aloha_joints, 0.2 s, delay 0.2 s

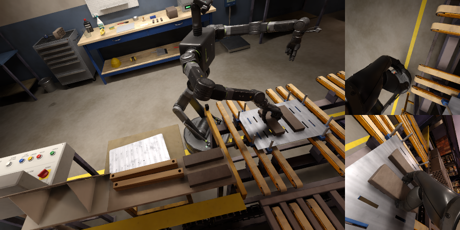R joints 96 54 -118 92 70 -31 10, 560 -297 192, 15 -21 -97, 80 60 -1, 53, tips 15 15 124, 24 83 125, 6 83 125, -10 43 56, -22 42 51. L joints 85 28 -66 49 76 -103 109, 606 235 310, -3 -65 -76, 2 -76 65, 28, tips 15 -26 124, 24 -68 125, 6 -68 125, -10 -40 66, -21 -39 59. Torso joints 379. Base. Camera 504 -1137 1065, -45 55 -70, 87 46 -18
[1.477, 0.483, -1.158, 0.859, 1.330, -1.802, 1.903, 0.29, 0.015, -0.026, 0.124, 0.024, -0.068, 0.125, 0.006, -0.068, 0.125, -0.010, -0.040, 0.066, -0.021, -0.039, 0.059, 1.683, 0.947, -2.058, 1.609, 1.227, -0.550, 0.177, 0.55, 0.015, 0.015, 0.124, 0.024, 0.083, 0.125, 0.006, 0.083, 0.125, -0.010, 0.043, 0.056, -0.022, 0.042, 0.051, 0.379, 0.000, 0.000, 0.000]

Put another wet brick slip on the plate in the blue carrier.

[1.477, 0.483, -1.159, 0.858, 1.330, -1.802, 1.903, 0.29, 0.015, -0.026, 0.124, 0.024, -0.069, 0.125, 0.006, -0.068, 0.125, -0.010, -0.040, 0.066, -0.021, -0.039, 0.059, 1.648, 0.936, -2.058, 1.586, 1.209, -0.525, 0.178, 0.40, 0.015, 0.020, 0.124, 0.024, 0.080, 0.125, 0.006, 0.080, 0.125, -0.011, 0.043, 0.056, -0.021, 0.042, 0.051, 0.379, 0.000, 0.000, 0.000]
